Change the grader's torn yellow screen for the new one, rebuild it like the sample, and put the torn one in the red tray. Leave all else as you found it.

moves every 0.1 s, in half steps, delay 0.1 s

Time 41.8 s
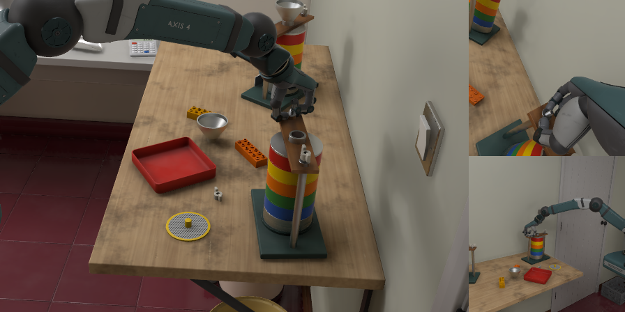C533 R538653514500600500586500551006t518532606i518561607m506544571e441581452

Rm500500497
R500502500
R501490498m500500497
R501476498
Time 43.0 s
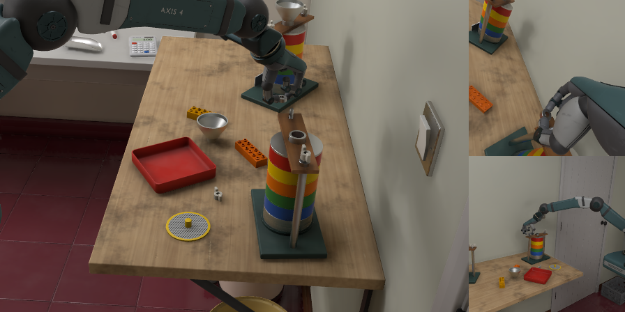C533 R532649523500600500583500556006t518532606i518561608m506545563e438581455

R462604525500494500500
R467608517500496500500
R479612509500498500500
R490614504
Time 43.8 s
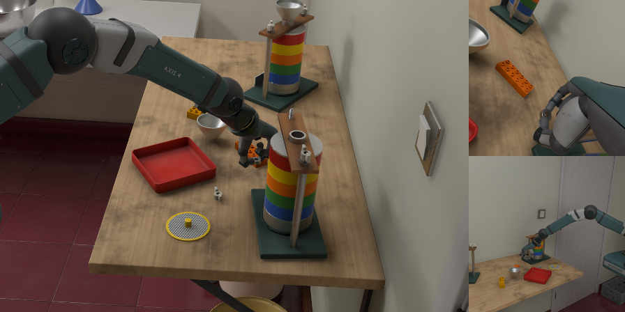C533 R524693529500600499580501560006t518532606i518561608m506545563e443595463

R501544498
R501526498
R501512498
hold
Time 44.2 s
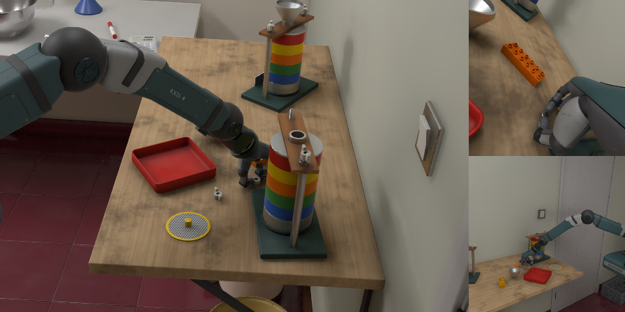C533 R525704529500600499580501560006t518532606i518561608m506545563e446602465

hold
R500502500t500501499i501498499
Rt500499500i500499500
Rt500498500i500502500
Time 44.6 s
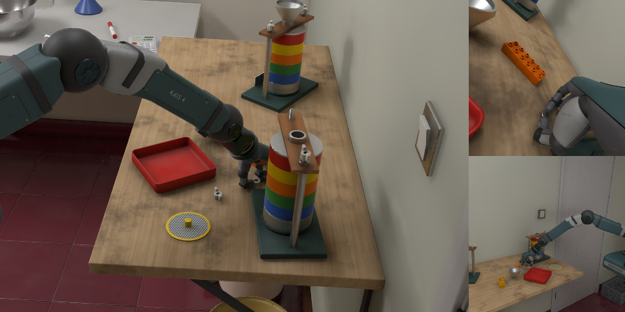C533 R525705529500600500580500560006t518532606i518561607m506545563e446602465

Rt500495501i499504500
Rt499493501i499508500m500499503
Rt499492501i499509500m500499506
Ri499507501
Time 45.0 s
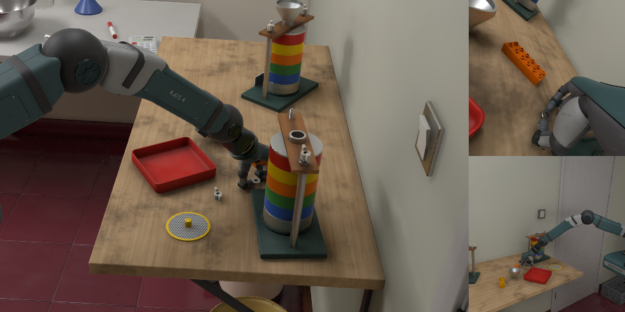C533 R525705529500600500580500560012t518528606i518565607m506544563e446602465

Rt499496500i499505501m500500506
R500492500m500500506
R500474500t500501499i500500501
R496448494t501505499i501496499m500500501
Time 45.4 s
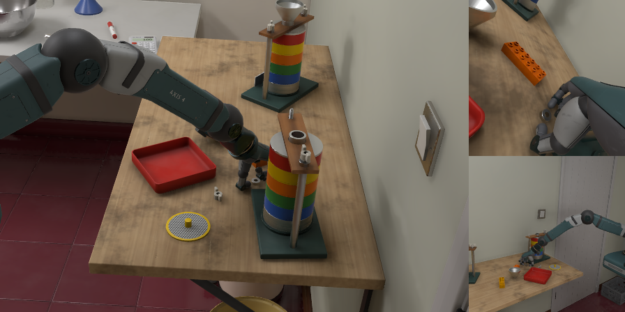C533 R525704529500600499580500560021t517522607i517572608m506543571e445602465

R487424484501502498500t501507499i501493498m500500497
R475414470t500501500i500499499m500500501
R464414457500502500500t500501500i500499500m500500501
R457416448499504502500t500497500i500502501m500500503
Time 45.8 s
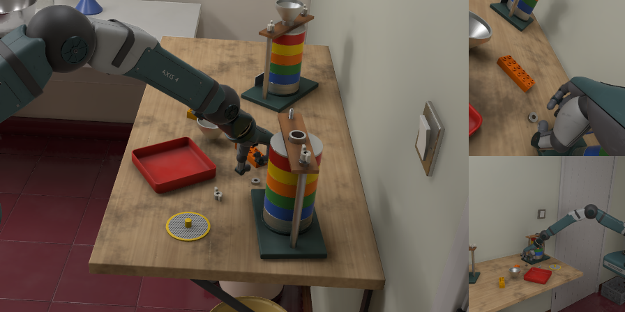C533 R522691526501600500580499560014t517527606i517567606m506543572e441590461

R459416442499504502500t500498500
R466414441499504502500
R478412439499506502500
R495410439499508502500
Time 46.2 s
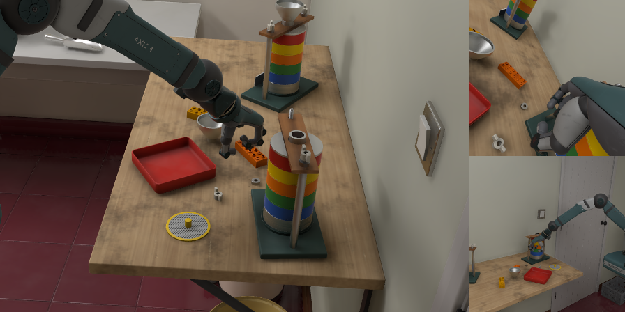C533 R514673515501600500582499557017t517524606i517569607m506543574e431572452

R513412436499510502500
R532420433499512502500
R546430430499514502500
R557438428500516500500
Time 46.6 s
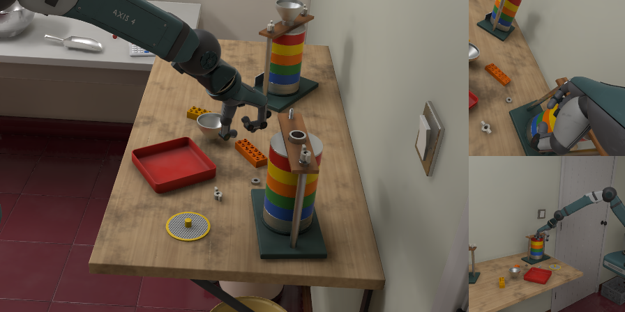C533 R515655502500600500586500551017t517524606i517569607m506543575e425563443

R565448427500516500500
R570456425500516500500
R572464424500516500500
R568472429500516500500
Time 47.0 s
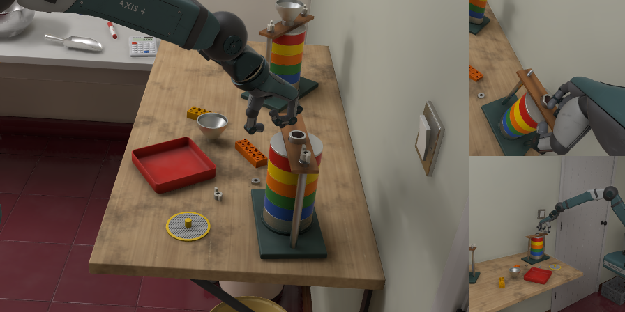C533 R528644487500600500591500541017t517524606i517569607m506543575e427562437

R558484437500512500500
R542502455500508500500
R521528474
R508542490501502498500
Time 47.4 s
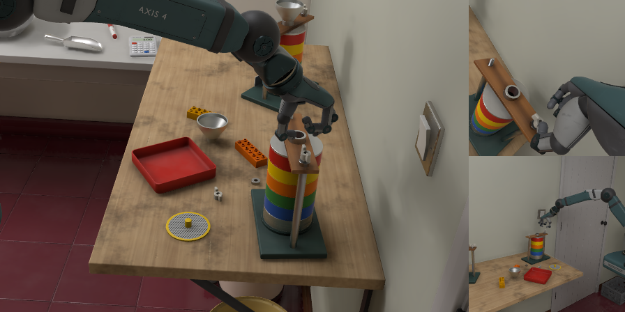C533 R539640475499600500595500532017t517524606i517569607m506543575e432566434

R502542496
R502528496500500500500t500504500i500495500
R499516497
Ri500495500
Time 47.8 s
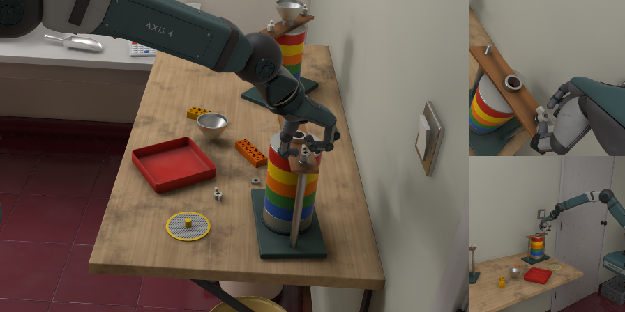C533 R540648473500600500595500531016t517525606i517568607m506543575e435567435

R500502500t500503500i500495500
Ri500495500
Rt500498500i501495500
Rt500496500i501495500
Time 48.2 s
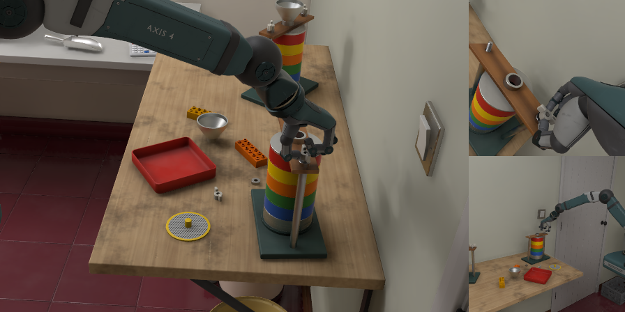C533 R540649473500600500595500531008t517529606i518562608m507543575e435568435

Rt500499500i500499500
Rt500504500i500498499m500500498
Rt501506499i501497498m500500497
Rt501506498i501496497m500500497
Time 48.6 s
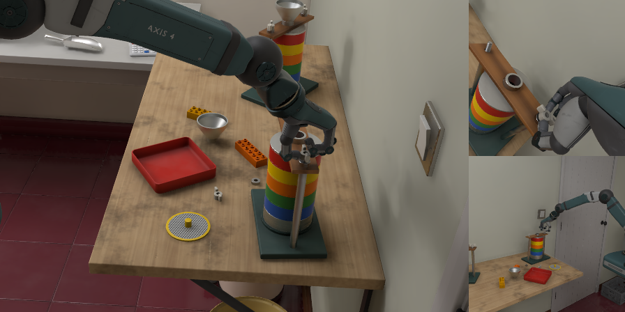C533 R541649473500600500595500531008t517528606i518560608m507543574e435568435

Rt501505498i501494497m500500497
Rm500500497
Rt500502499i501495498m500500497
Rt499500500i500497499m500500497
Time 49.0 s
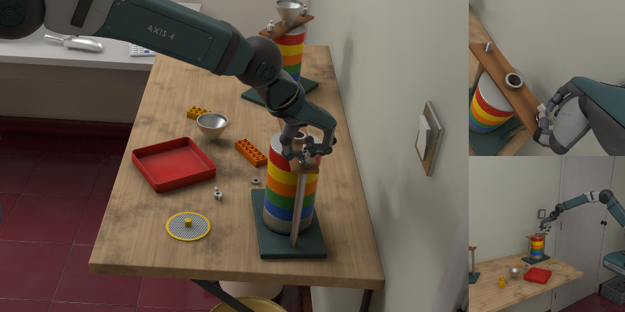C533 R541649473500600500595500531005t518532606i518560608m507543570e435568435

Rm500500497
Rm500501498
Rt500501499i501496498
Rt500502499
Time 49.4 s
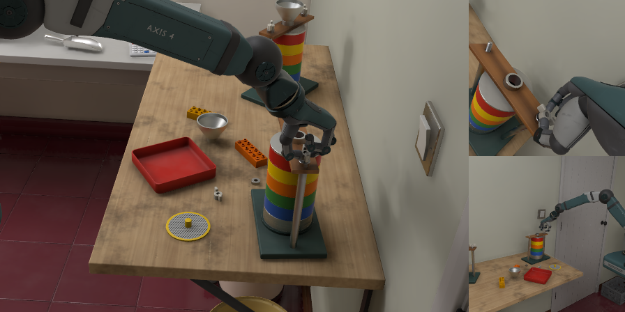C533 R541649473500600500595500531005t518531606i518560608m507544566e435568435

Rm500500499
Ri501495498
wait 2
Rt499500499i500496498
hold
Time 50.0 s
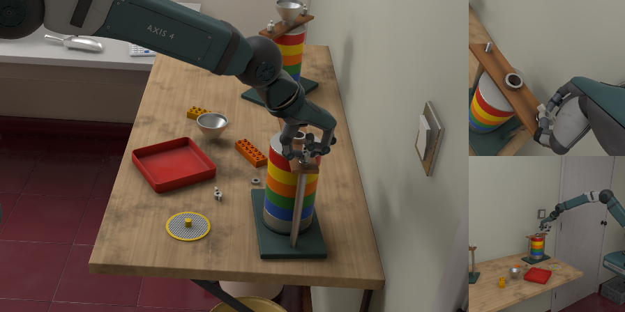C533 R541649473500600500595500531005t518532606i518560608m507544565e435568435

Ri500497499m500500501
Rm500500502
hold
hold
R498490499
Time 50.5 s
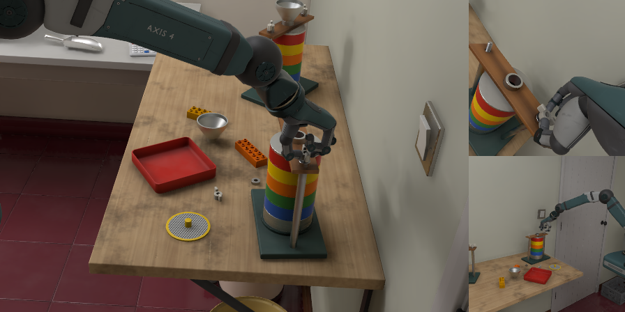C533 R541649473500600500595500531006t517531606i518560608m507544567e435568435

R498480499
R493464501
R484460502500498500500
R461478506500496500500
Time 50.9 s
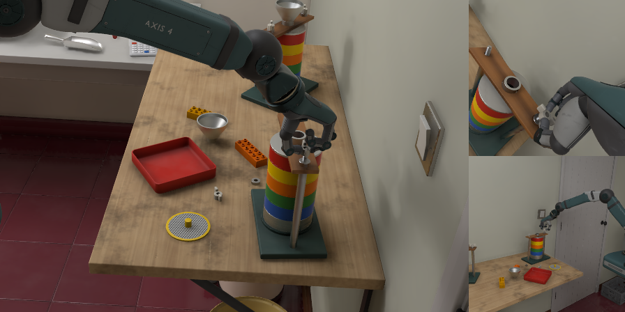C533 R540645473500600500595500531006t517531606i518560608m507544567e433566434

R437508506500494500500
R418536505500494500500
R410558502500494500500
R417578496
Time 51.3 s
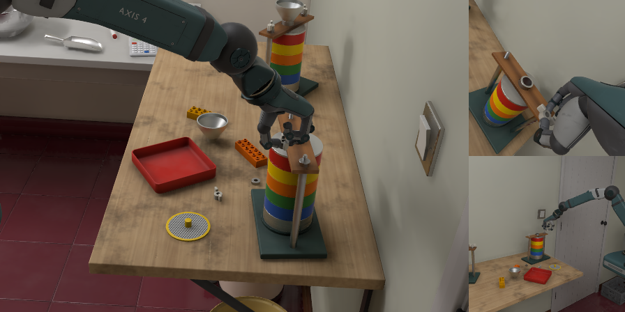C533 R528646475501600500594500534006t517531606i518560608m507544567e425560433

R429590493499496502500
R444600494
R456606497
R467612497500498500500
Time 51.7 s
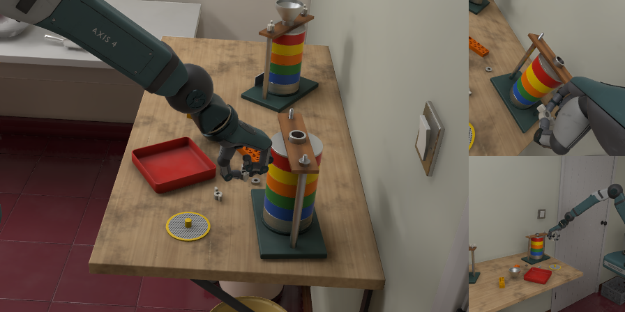C533 R513664473500600500593500537005t517531606i518560608m507544567e422558433

R473612498
R477612499500498500500
R480608501
R489592500
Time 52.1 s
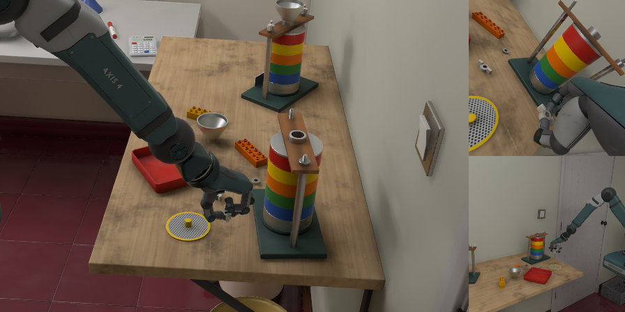C533 R507687473500600500592500538005t517531606i518560608m507544567e431565438

R496570500
R498544499
R498526499
R500512500
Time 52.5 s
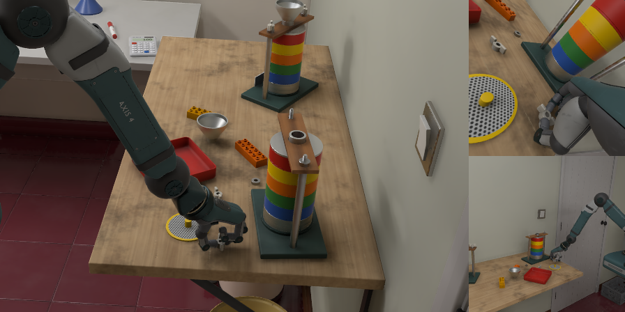C533 R506703473500600500592500538005t517531606i518559608m507544567e439574441

Rt500500501i501496498m500500501
hold
hold
Rt500500499i500498499
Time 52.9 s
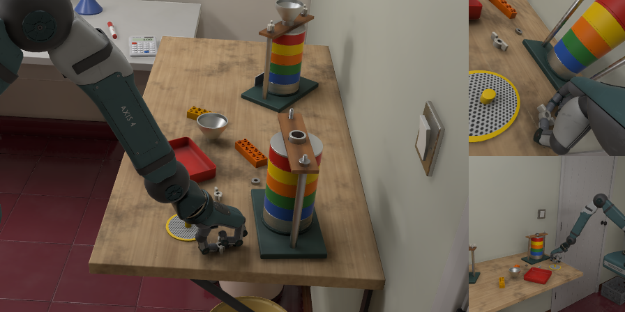C533 R506704473500600500592500538006t517531607i518559608m507544568e440575442

Ri499500500m500500499
Rt500498499i500502500
Rt499496501i499505500
Rt499493500i499511500m500500502
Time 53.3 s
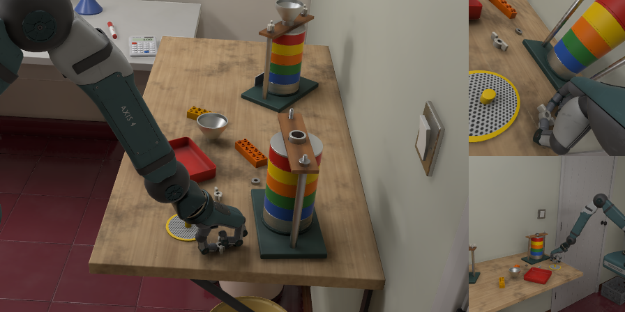C533 R506704473500600500592500538007t517530606i518560608m507544567e440575442

Rm500500504
Rt500498500i499505500m500500505
Rm500500504
R500490500m500500503
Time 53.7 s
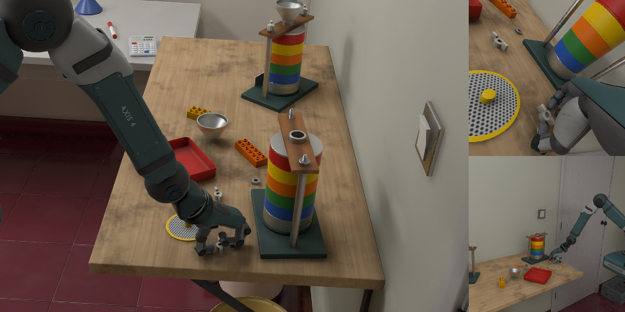C533 R506704473500600500592500538018t516524606i517570608m507544571e440575442

R500474500
R500448500
R504422500
R510404497
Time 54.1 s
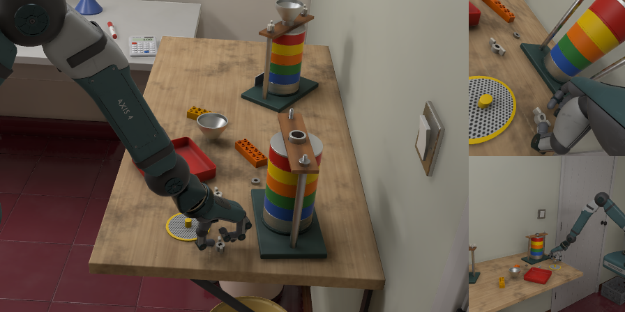C533 R506699473500600500592500538017t517525607i517570608m507544574e437572440

R516396498500502500500
R520394498
R522394498499502502500
R528394501499502502500
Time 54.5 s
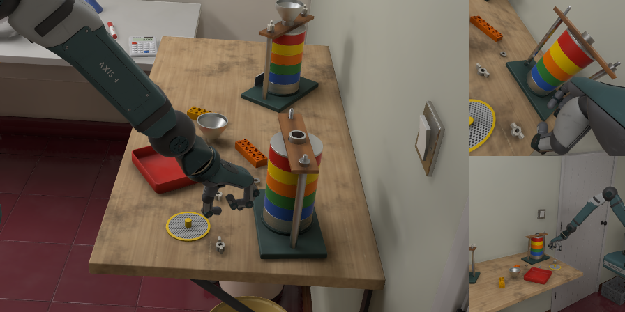C533 R509678473501600500593499538017t517525607i517570608m507544574e426562435

R533396503500502500500
R545402506500502500500
R557410508500502500500
R572426508500504500500
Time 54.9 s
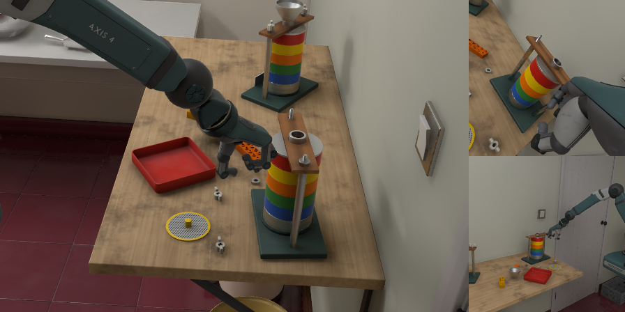C533 R516656473500600500593500536017t517525607i517570608m507544574e420557432

R587442503500506500500
R590464498500506500500
R580486494500506500500
R559512494501504498500
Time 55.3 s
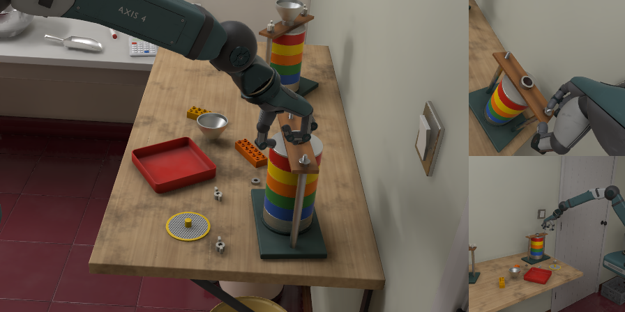C533 R532643474499600500594501533017t517525607i517570608m507544574e428562433

R530536495
R510546497
R501542498
R501528498t501511500i502488500
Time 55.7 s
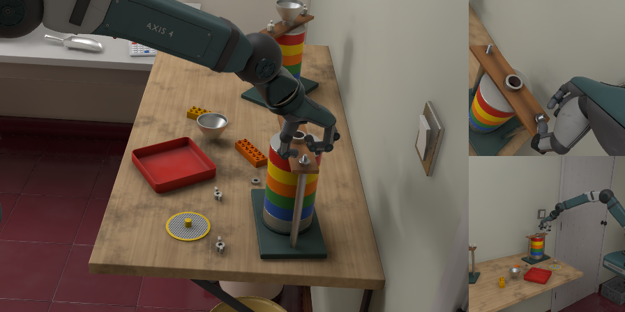C533 R540649473500600500595500531017t517525607i517570608m507544574e435568435

R499516497t500501499i500497499
R500506500t501502500i501496500
R498504499t500502500i500499500
Rt500499499i500496499m500500499
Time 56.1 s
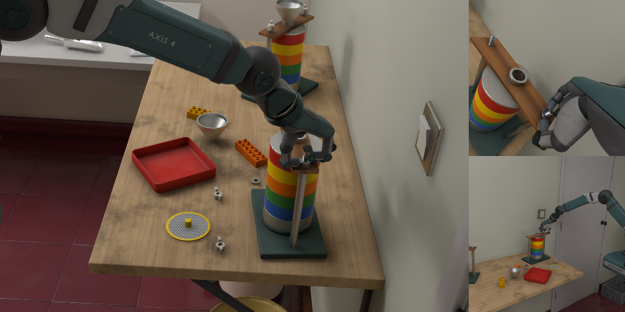C533 R540653473500600500595500531011t517528606i518564607m507544574e436568435

R500504500t500501498i501494498m500500497
Rt500501499
Rm500500497
Rt500502500i500496500m500500497
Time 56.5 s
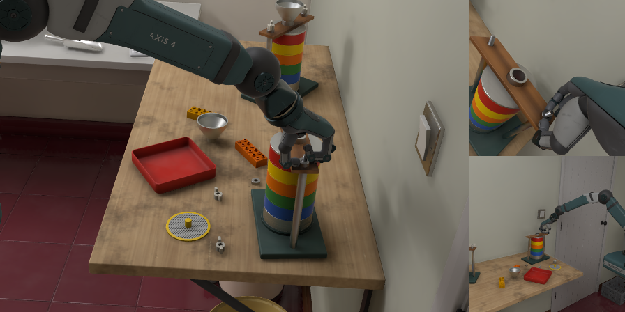C533 R541653473500600500595500531008t517529605i518560606m507544571e436569435

Rt500502499m500500497
Ri501495499m500500497
Rt500502499m500500497
hold
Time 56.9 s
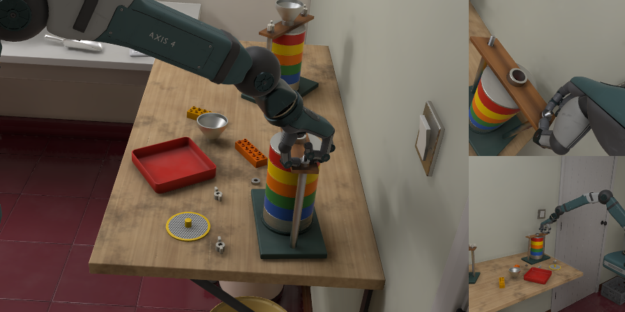C533 R540653473500600500595500531007t517531606i518560607m507544568e436569435

R498500499m500500497
R498490499
R500476500
R500462500i501494497m500501498
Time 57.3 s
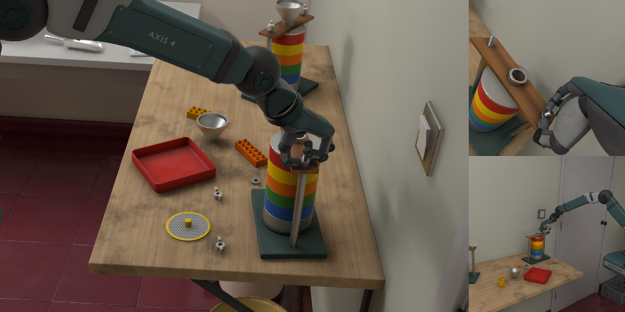C533 R540653473500600500595500531006t518531606i518561608m507544564e435568435

R496458500
R481466505500498500500
R462478513500496500500
R435502521500492500500
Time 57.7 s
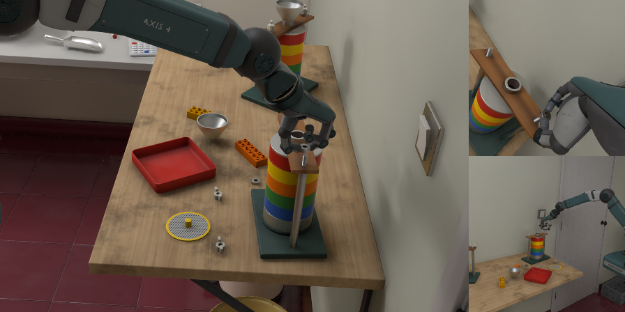C533 R539645474500600500595500532007t518531606i519560608m507545562e433566434

R414524530500490500500
R403540536500488500500
R404548539499486502500
R410560541499486502500
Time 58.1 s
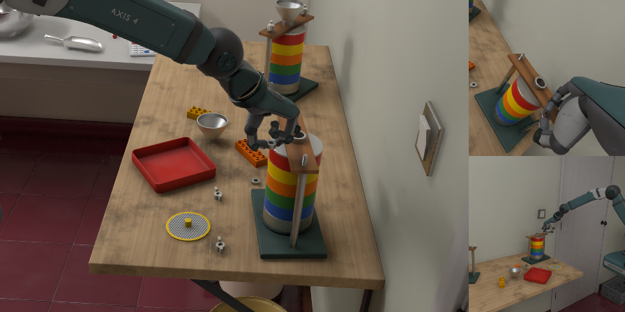C533 R523649479501600500592499538007t518531606i519560608m507545562e423559434

R417568544499486502500
R423576546500486500500
R428580548500486500500
R431584547500486500500
